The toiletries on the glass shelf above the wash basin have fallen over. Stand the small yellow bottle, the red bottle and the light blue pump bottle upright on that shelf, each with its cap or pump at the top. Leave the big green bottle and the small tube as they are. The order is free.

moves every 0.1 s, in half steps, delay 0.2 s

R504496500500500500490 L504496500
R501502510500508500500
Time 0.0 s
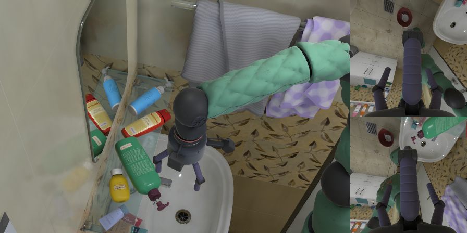C554 R522738385500600500444500583102e605663412 L544738304500600500444500583102e631667294

R496512526500520500500
R490524543500532502500 L504498500
R487532555500540502500
R483536562502546502500
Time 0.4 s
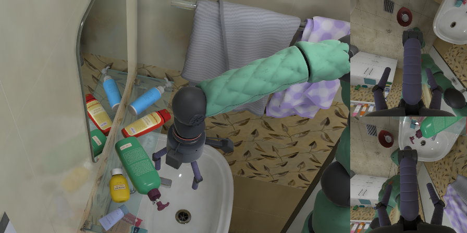C554 R521741390500600500455500589092e605663412 L544738304500600500444500583102e631667294

R483538564502548502500
R483538564502548502500
R483536564500548504500
R483536564500548504500
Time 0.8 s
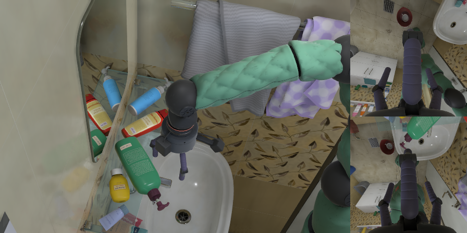C554 R518747400500600500478500598092e602664412 L544738304500600500444500583102e631667294

R483536564500548504500
R483538564500546502500
R483536564500548502500
R483536564502548502500
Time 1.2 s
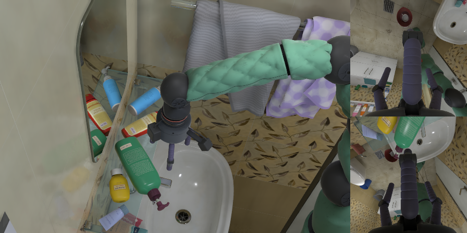C554 R514754411498600500507500600092e599666413 L544738304500600500444500583102e631667294

R483538564502548502500
R483538566502548502500
R483536566500548502500
R483536566500548504500
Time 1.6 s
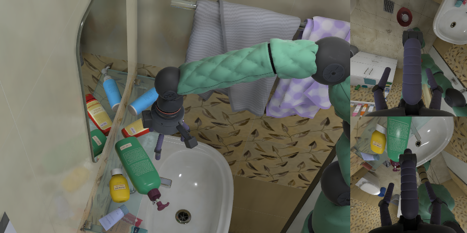C554 R510761422498600501536500593092e594668414 L544738304500600500444500583102e631667294

R483536566500546504500
R483536566502546502500
R483536566502548502500
R483538564502548502500
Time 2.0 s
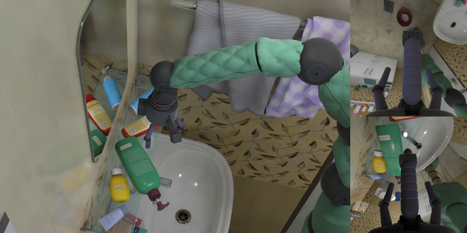C554 R507768434497600501561501579092e588672417 L544738304500600500444500583102e631667294

R483538564502548502500
R483538566500548502500
R483536566500548502500
R483536566500548502500
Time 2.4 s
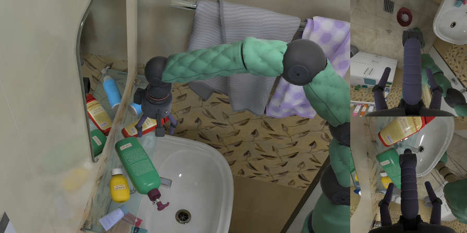C554 R503776445498600502581501558092e582677421 L544738304500600500444500583102e631667294

R485536563502546502500
R485538563502546504500
R483538564502546504500
R485534559500544504500
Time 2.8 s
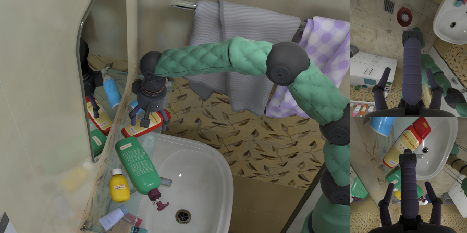C554 R500784458497600503596501529092e576684425 L544738304500600500444500583102e631667294

R488528551500538502500
R493518537500526502500
hold
hold
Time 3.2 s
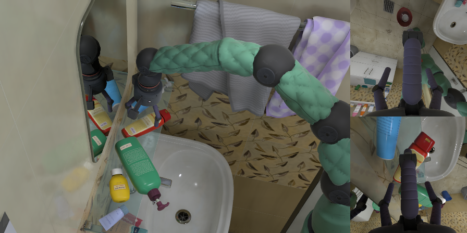C554 R497789466497600504599502510092e571690430 L544738304500600500444500583102e632667294

hold
hold
hold
hold
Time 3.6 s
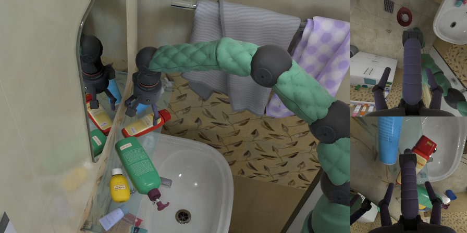C554 R497789467497600504600503508092e571691430 L544738304500600500444500583102e632667293

hold
R504494500
R506492498
hold
hold
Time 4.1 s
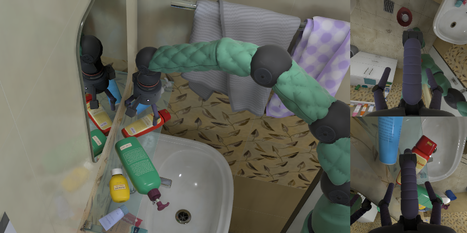C554 R497789467497600504600503508092e571690430 L544738304500600500444500583102e631667294

hold
hold
R502522502500502500500
R500548504
R500566504
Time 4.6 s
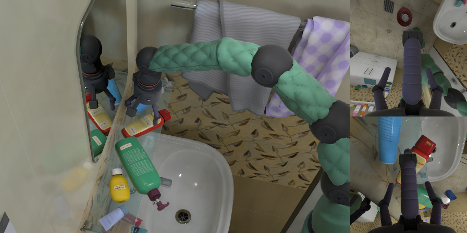C554 R497789467497600504600503508092e571691430 L544738304500600500444500583102e631667294

R498564504
R500554502
R502542500
R504524500
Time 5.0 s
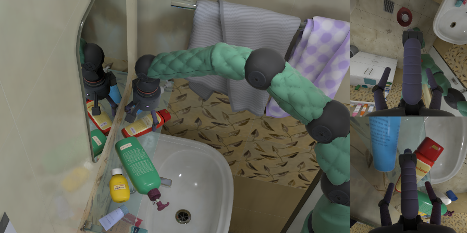C554 R496800468497600504600502507092e567697432 L544738304500600500444500583102e631667294

hold
hold
hold
R504496500500500500460
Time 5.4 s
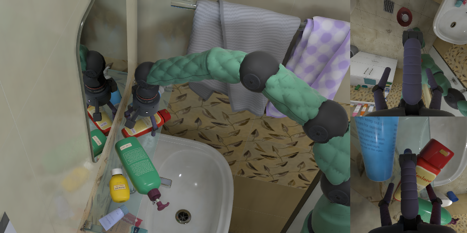C554 R496804468497600504600503507092e566698432 L544738304500600500444500583102e632667293

R504496500500500500460
R504496500500500500460
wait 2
R504496498500500500460
R504496498500500500490
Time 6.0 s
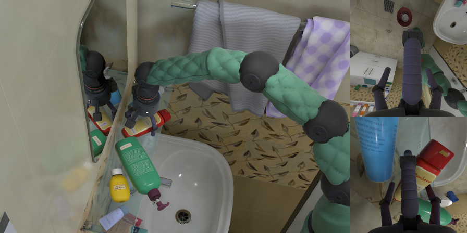C554 R496804468497600504600502507074e566698432 L544738304500600500444500583102e631667294

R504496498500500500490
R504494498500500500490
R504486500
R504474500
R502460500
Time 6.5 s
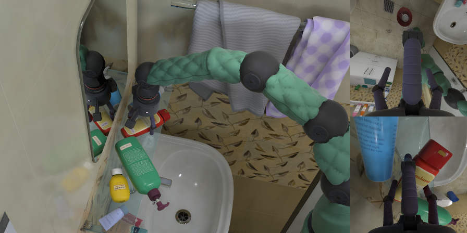C554 R497804468497600504600502507071e566698432 L544738304500600500444500583102e631667294

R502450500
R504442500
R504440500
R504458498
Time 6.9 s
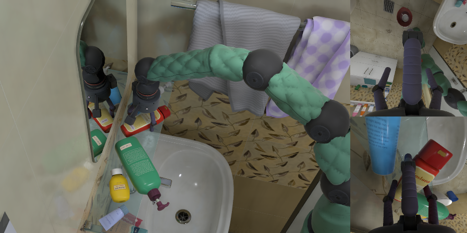C554 R496797468497600504600503507073e568695431 L544738304500600500444500583102e632667293

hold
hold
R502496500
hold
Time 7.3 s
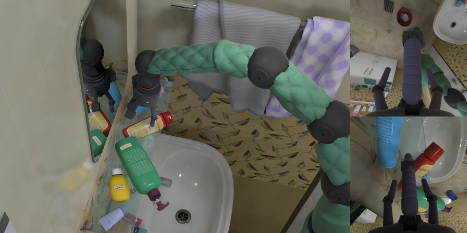C554 R496792468497600504600502507073e569693431 L544738304500600500444500583102e631667294

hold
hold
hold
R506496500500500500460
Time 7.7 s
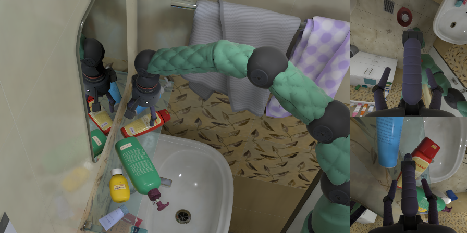C554 R496792468497600504600502507068e569693431 L544738304500600500444500583102e632667294

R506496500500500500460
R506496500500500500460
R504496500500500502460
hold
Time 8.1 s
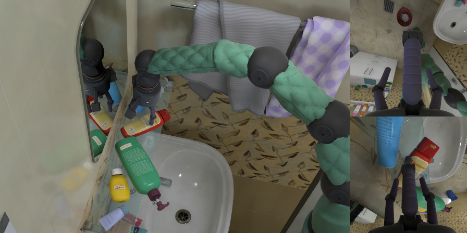C554 R497792468497600504600502507061e570692431 L544738304500600500444500583102e631667294

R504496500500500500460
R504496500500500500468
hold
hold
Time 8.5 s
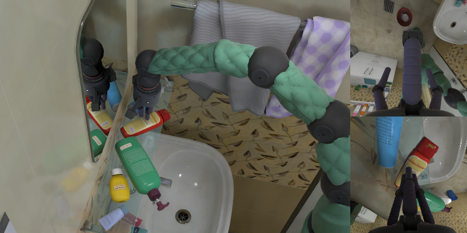C554 R497792468497600504600503507002e570692431 L544738304500600500444500583102e631667294

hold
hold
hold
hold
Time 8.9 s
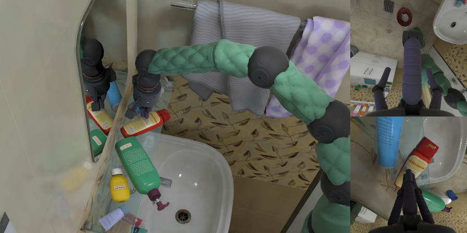C554 R497792468497600504600503507002e570692431 L544738304500600500444500583102e631667294

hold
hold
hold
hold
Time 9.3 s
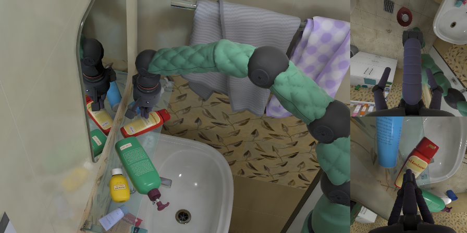C554 R497792468497600504600503507002e570692431 L544738304500600500444500583102e631667294

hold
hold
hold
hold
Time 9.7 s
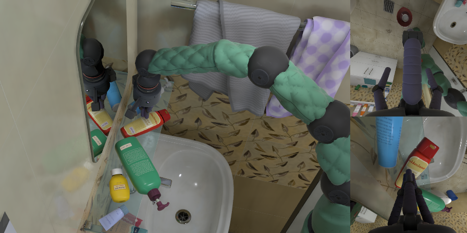C554 R497792468497600504600503507002e570692431 L544738304500600500444500583102e631667294

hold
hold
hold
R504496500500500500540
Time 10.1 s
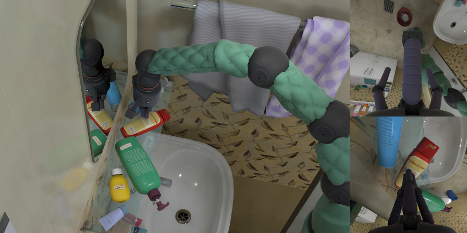C554 R497792468497600504600503507002e570692431 L544738304500600500444500583102e631667294

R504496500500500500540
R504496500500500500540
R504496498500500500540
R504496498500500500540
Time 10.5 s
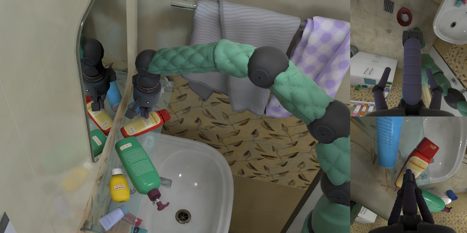C554 R497792468497600504600503507002e570692431 L544738304500600500444500583102e631667294

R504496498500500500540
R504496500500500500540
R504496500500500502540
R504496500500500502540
